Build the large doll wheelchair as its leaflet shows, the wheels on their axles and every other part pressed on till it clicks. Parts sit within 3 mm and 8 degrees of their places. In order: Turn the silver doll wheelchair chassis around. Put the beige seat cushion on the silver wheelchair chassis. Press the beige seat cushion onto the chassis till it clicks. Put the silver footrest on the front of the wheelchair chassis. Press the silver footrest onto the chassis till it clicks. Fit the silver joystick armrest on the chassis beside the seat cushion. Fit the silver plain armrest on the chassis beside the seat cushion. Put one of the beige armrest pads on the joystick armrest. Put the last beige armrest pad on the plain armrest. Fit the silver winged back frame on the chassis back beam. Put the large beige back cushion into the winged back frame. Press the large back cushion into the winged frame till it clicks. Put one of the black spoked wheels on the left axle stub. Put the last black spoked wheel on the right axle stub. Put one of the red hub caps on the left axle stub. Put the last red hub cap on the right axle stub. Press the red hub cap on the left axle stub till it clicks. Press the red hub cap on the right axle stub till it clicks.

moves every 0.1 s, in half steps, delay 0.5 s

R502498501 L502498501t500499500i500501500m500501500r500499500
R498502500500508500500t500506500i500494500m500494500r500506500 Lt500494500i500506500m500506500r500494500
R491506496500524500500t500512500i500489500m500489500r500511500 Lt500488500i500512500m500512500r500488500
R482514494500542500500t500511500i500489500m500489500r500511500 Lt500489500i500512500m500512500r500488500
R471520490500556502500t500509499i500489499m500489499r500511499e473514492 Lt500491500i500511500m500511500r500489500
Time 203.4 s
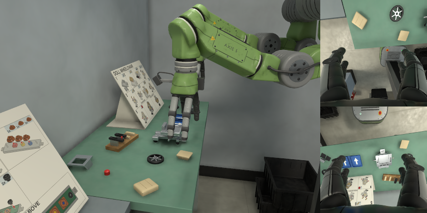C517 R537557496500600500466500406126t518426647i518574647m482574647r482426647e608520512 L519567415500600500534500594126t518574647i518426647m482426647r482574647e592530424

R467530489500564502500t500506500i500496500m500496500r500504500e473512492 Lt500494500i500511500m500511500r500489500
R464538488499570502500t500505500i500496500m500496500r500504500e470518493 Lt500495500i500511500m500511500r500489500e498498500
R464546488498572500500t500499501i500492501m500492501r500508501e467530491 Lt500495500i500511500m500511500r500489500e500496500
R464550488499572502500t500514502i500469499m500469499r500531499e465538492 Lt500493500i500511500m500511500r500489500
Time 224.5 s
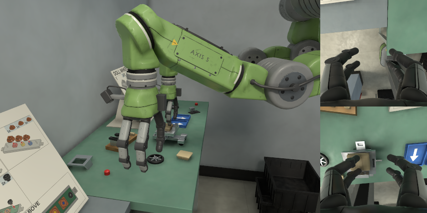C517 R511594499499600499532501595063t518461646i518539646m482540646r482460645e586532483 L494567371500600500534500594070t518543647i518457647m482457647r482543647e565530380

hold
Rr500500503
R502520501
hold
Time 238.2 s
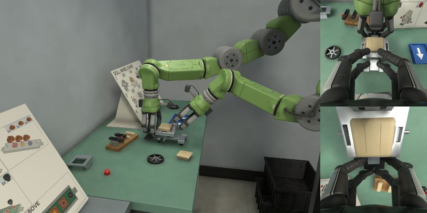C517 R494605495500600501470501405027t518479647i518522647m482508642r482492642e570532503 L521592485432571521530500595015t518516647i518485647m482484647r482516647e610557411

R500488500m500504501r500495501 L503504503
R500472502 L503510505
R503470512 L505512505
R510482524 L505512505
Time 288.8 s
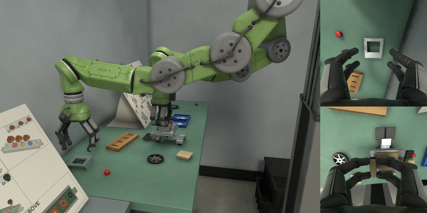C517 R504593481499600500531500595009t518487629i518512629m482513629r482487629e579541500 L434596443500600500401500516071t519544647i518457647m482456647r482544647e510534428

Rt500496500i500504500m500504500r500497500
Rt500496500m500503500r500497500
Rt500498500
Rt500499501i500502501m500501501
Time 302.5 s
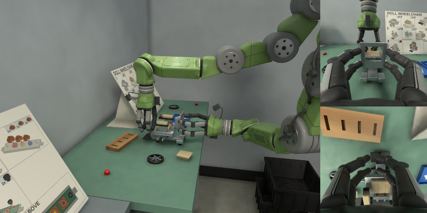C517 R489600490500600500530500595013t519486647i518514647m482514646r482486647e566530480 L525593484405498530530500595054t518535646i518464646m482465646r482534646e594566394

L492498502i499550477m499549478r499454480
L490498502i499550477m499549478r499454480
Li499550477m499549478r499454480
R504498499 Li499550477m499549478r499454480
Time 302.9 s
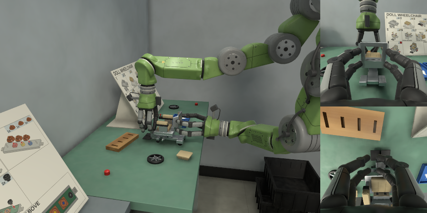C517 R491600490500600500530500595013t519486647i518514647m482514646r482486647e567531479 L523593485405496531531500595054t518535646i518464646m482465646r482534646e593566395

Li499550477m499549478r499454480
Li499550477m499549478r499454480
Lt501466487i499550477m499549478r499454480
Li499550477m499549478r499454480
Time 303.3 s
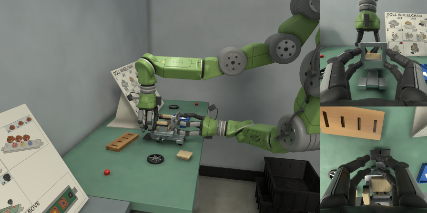C517 R491600490500600500530500595013t519486647i518514647m482514646r482486647e567531479 L521592486405496531531501595054t518535646i518464646m482465646r482534646e593566396

L498500500i499550477m499549478r499454480
R505498497 L496500501i499550477m499549478r499454481
R507498496 L494498501i499550477m499548478r499454481
R509500496 L492498502i499550477m499548478r499454481
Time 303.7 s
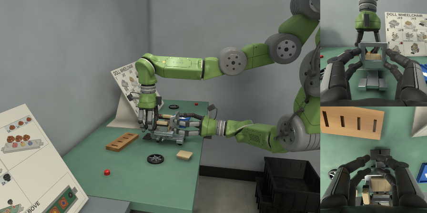C517 R491600490500600500530500595013t519486647i518514647m482514646r482486647e568531479 L521592486405496531531501595054t518535646i518464646m482465646r482534646e593566396

R509500496 L490498502i499550477m499548478r499454480
R513500495 L488500501t499466487i499550477m499548478r499453480
L486500501
L482500502t499465487i499551477m499549478r499452480
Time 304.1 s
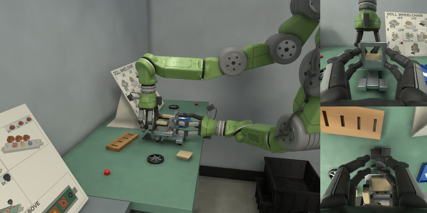C517 R491600489500600500530500595013t519486647i518514647m482514646r482486647e568532479 L520593486405496531531500595054t519534646i518464646m482465646r482534646e592565396

Rm500501500 L482500502t500464486m500549477r500451477
R513504493
Rr500498501
Rr500497501
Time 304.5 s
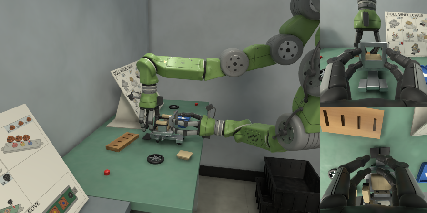C517 R492599489499600500530500595013t519486647i518514647m482514647r482486646e569532479 L519592486405496531531501595055t519535646i518464646m482465645r482534646e592565397

hold
R513504495r500496501 L490504500t500479494i500531491m500530491r500470491
R507502496500502498500 L496502499t500498500i500503500m500503500r500497500
R502500500500502500500 L500500498500500500500t500501500i500499500m500500501r500501500
R492498502r500495501 L503498497t500501500i500499500m500499500r500501500
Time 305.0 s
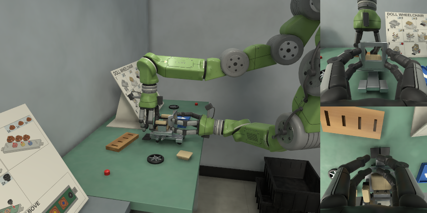C517 R492599489498600501530500596013t519485647i518514647m482514647r482487646e569533479 L519592487405496530530501595055t519535646i518464646m482466645r482534646e592565398

R481498505 L506498499t500501500i500499500m500499500r500501500
R469496509r500499501 Lt500502500i500498500m500499500r500501500
R473496508r500502500 Lt500505500i500496500m500495500r500505500
R486496503500500502500 Li500495500m500495500
R498498500 Li500497501r500504501
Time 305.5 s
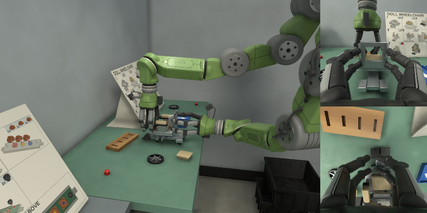C517 R491599489498600500530500595013t519485647i518514647m482514647r482487646e569533479 L519592486405496530530501595058t519537646i518462646m482464646r482536646e592565397

L503498497t499501501i500499501m500499501
hold
Li500501500
hold
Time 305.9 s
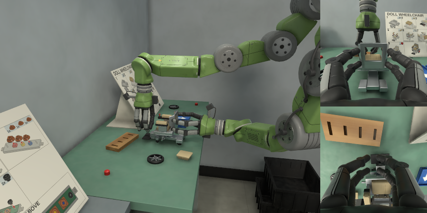C517 R486599491499600500530500595013t519485647i518514647m482515647r482484647e563528480 L520592486405496530530501595063t519539646i518460646m482462646r482538646e592565397

R500490498 L509498496t500496500i500505500m500504500r500496500
R498474500 L528496487502500500500t500491499i500512499m500512499r500488499
R496458501 L543488472508502490500t500499500i500501500m500501500r500499500
R494446501 L546476450516506474500t500495499i500508499m500508499r500492499
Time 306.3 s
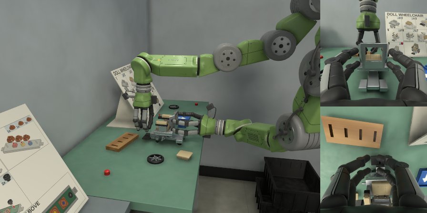C517 R486599491498600500530500595013t519485647i518514647m482515647r482485647e563528480 L520592486405496530530501595069t518542647i518457647m482458647r482542647e592565397

R494444499 L542470433525508457500t500502500i500497500m500497500r500503500
R494454499 L537466422532510445500
R498472499 L531468423536508436500
R498486500 L523474429536504432500
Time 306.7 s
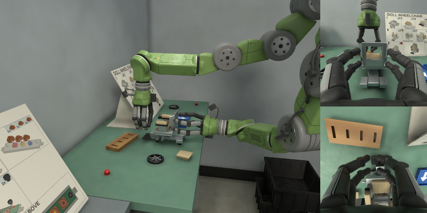C517 R485596492498600500530500595013t519485647i518514647m482515647r482485647e563527480 L523592485405497531531500595057t518537646i518464646m482464647r482536646e593566395

L515480439533498431500
R502498501 L509486449531494431500
L506490455527490430500
L501494461524486429500
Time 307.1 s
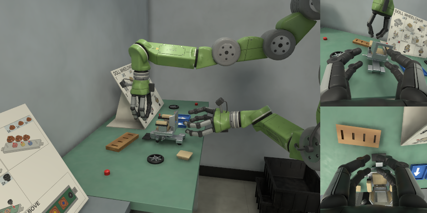C517 R483586492498600501530500595013t519485647i518514647m482515647r482485647e561522481 L532586469412525539530466589059t518538646i518463646m482463647r482537646e597565368

L498498466520482428500
L493504471516480428500
L491506478512478427500e493504567
L485512481506476427500
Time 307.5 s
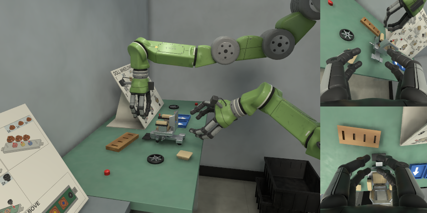C517 R483585492498600501530500595013t519485647i518514647m482515647r482485647e561522481 L535584459428552546508440580060t518538646i518462646m482463646r482538646e601561358

L479516488502472428500
L472522496496470429500
L466526504492470430500
L461532511489470435500
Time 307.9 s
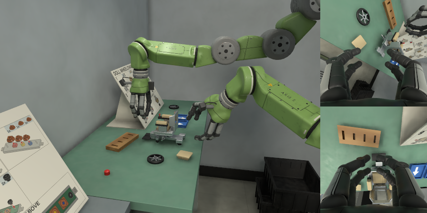C517 R483585492498600501530500595013t519485647i518514647m482515647r482485647e561522481 L534585451459578547460438567060t518538646i518462646m482462647r482538646e607559365

L462530515487474445500
L472522513489480461500
L484514510493488477500
L497506503497494488500
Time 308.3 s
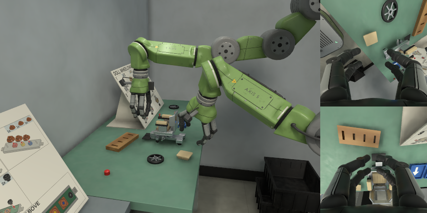C517 R483585492498600501530500595013t519485647i518514647m482515647r482485647e561522481 L529590450493591542422469555060t518538646i518462646m482462647r482538646e593557381

L502500500
hold
hold
Rt500495500i500505500m500505500r500496500 L502522500499502502500
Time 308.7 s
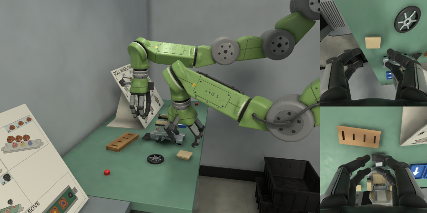C517 R483585492498600501530500595013t519485647i518514647m482515647r482485647e561522481 L524595452515592536410497544060t518538646i518462646m482462647r482538646e580553389

Rt500490500i500511500m500510500r500490500 L504542499
Rt500485500i500516500m500515500r500485500 L506550499
Rt500483500i500518500m500518500r500482500 L504544499
Rt500485500i500516500m500516500r500484500 L504536499
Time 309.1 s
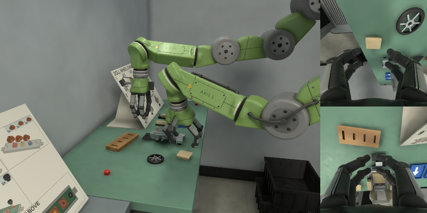C517 R483585492498600501530500595013t519485647i518514647m482515647r482485647e561522481 L523595453517592536410500543060t518538646i518462646m482462647r482538646e577552390

Ri500510500 L504524499
L502510500
Rm500502500
hold
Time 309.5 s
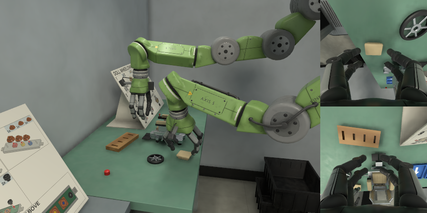C517 R483585492498600501530500595042t519471647i518528647m482528647r482472647e561522481 L524604453517592535410500544060t518538646i518462646m482462647r482538646e578555390

hold
Lt500494500i500506500m500506500r500494500
Lt500489500i500511500m500511500r500489500
Lt500488500i500512500m500512500r500488500
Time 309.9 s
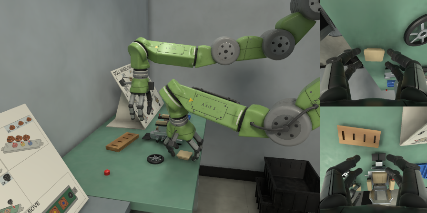C517 R483585492498600501530500595060t519462647i518538647m482538647r482462647e561522481 L524608452517592535410500544060t518538646i518462646m482462647r482538646e579556389

Lt500488500i500512500m500512500r500488500
L502500500t500501500i500499500m500512500r500488500
Lm500512500r500488500
Lt500493498i500509498m500505498r500495498
Lt500480494i500525492m500517492r500483492
Lt500471489i500539484m500528483r500472484
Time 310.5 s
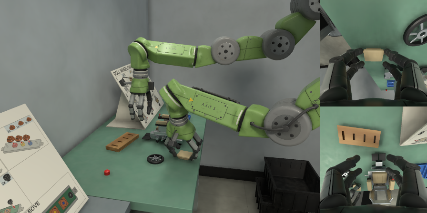C517 R483585492498600501530500595061t519461647i518538647m482538647r482462647e561522481 L524608452517592535410500544045t518530647i518469647m482471647r482530647e579556389

Lt500469487i500543480m500530482r500471483
R512492499 L502486500t500469488i500543481m500520489r500480489
R530482497 L502466501500500502500t500470488
R556472495500500498500 L506452507501508514500t500471488
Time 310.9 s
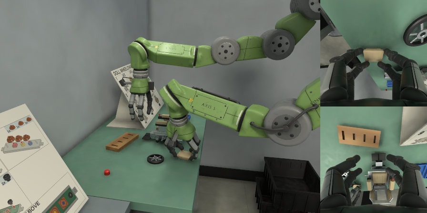C517 R483585492498600501530500595061t519461647i518538647m482538647r482462647e561522481 L524608452517592535410500544044t518529647i518469647m482484646r482517646e579556389

R581464494 L510452518506520534500
R589466494499500496500 L515458527505532550500
R585476493 L518462535503538559500
R563498496 L516470535500540562500
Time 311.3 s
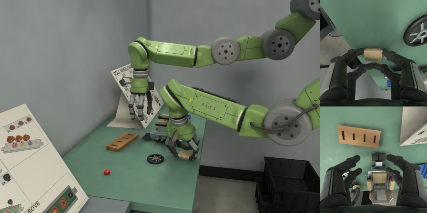C517 R484584492498600500530500595061t519461647i518538647m482538647r482462647e564523481 L524606452516592535410499543038t518525646i518471646m482495640r482505640e579555389

R534524498 L514476536496538564500
R512538499 L512478536493538565500
R502538500 L514482536488536564500
R502528500 L515484538484534563500
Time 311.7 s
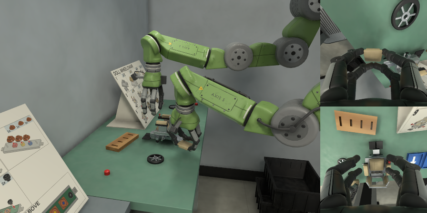C517 R500578491498600500530500595061t519461647i518538647m482538647r482462647e578528479 L525597457498593537422476557038t518525646i518471646m482495640r482505640e586557386

L517486537480532564500
R504502499500500500500 L516488535474530566500
L516492535470528565500
L514496536467524563500
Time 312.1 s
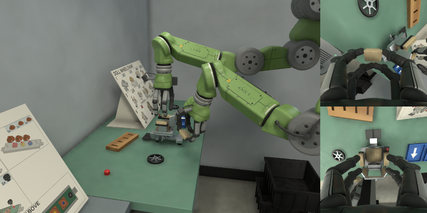C517 R506581490499600500530500595061t519461647i518538647m482538647r482462647e582531479 L527592463470588538453452574038t518525646i518471646m482495640r482505640e592560383

L512500536463520562500
L512504534462518558500
L511506530467514551500
L502506524474508539500
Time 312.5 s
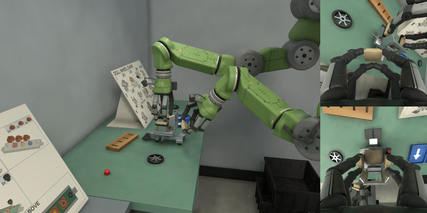C517 R506585490500600500530500595061t519461647i518538647m482538647r482462647e582533479 L529589472439571535500455589038t518525646i518471646m482495640r482505640e595562380

L486502520485504524500
L480500513492502510500
hold
hold
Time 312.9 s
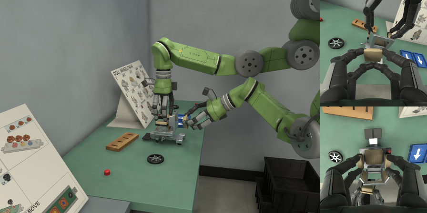C517 R506585490500600500530500595061t519461647i518538647m482538647r482462647e582533479 L531589479420552530524482595038t518525646i518471646m482495640r482505640e594563384

L501498498
hold
hold
R506498499 L493498506
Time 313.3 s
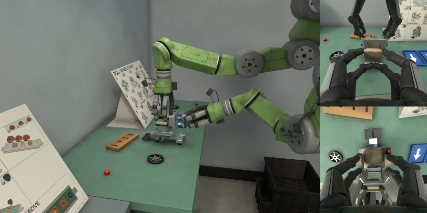C517 R506585490500600500530500595061t519461647i518538647m482538647r482462647e582533479 L529589483412539527530500595038t518525646i518471646m482495640r482505640e594564389

R510498498500498500500 L486498511500498500500
R510498498 L486496509
L491498504
L492498502
L494498501
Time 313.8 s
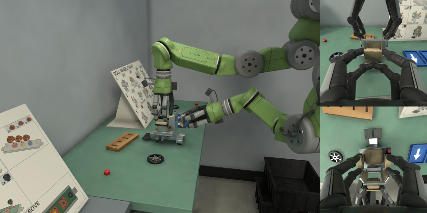C517 R506585490500600500530500595061t519461647i518538647m482538647r482462647e582533479 L528589483412539528530500595038t518525646i518471646m482495640r482505640e594564390

L496498499
hold
hold
hold
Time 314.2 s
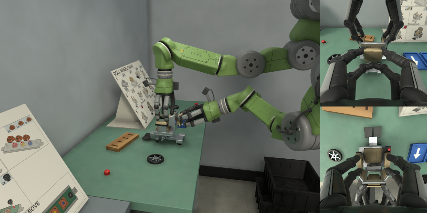C517 R507585490500600500529500596061t519461647i518538647m482538647r482462647e583533478 L525589485412539527529500596038t518525646i518471646m482495640r482505640e593563392

L502502500502500508500
L500504500503500514500
L500506500506500517500
L500504500506500519500
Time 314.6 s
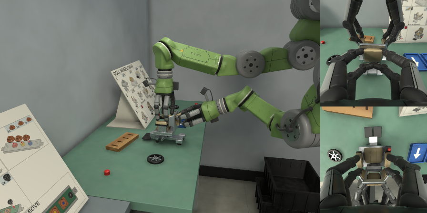C517 R507585490500600500529500596061t519461647i518538647m482538647r482462647e583533479 L524589485412539527529500596038t518525646i518471646m482495640r482505640e593562393

L500504500506500519500
L500504498506500517500
L500504498506500517500
L500504498504500518500
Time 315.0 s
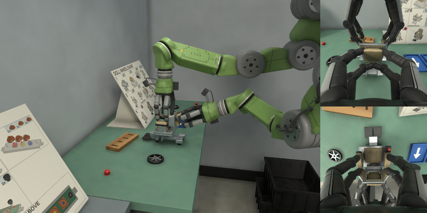C517 R507585490500600500529500596061t519461647i518538647m482538647r482462647e583533479 L524589486410535527529501596038t518525646i518471646m482495640r482505640e593562393

Re498502500 L498504499505500519500e498492511
L498504500506500519500
L498504500506500517500
L500504500506502517500
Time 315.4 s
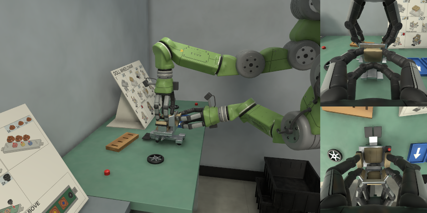C517 R507585490500600500529500596061t519461647i518538647m482538647r482462647e583533479 L523590486407522528529500596038t518525646i518471646m482495640r482505640e593563393

L498504499504502516500
L498502499503500514500
L500502500502500508500
L500500500
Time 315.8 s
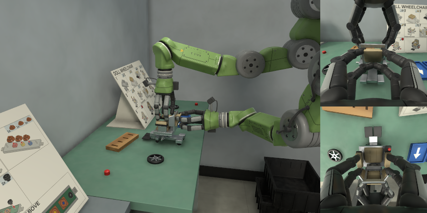C517 R507585490500600500529500596061t519461647i518538647m482538647r482462647e583534479 L523590486405508528529500596038t518525646i518471646m482495640r482505640e593562395

hold
hold
Lt500491497i500521494
Lt500526502i500484502
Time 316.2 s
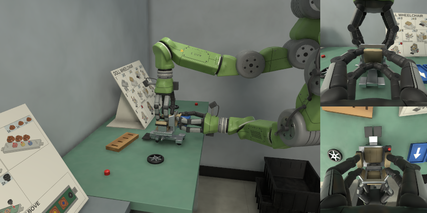C517 R507585490500600500529500596061t519461647i518538647m482538647r482462647e583534479 L523591486404497529529501596038t518525646i518471646m482495640r482505640e593563397

Lt500525501
Lt500525500i500484501
Lt500520497i500484500
Lt500508499i500486499
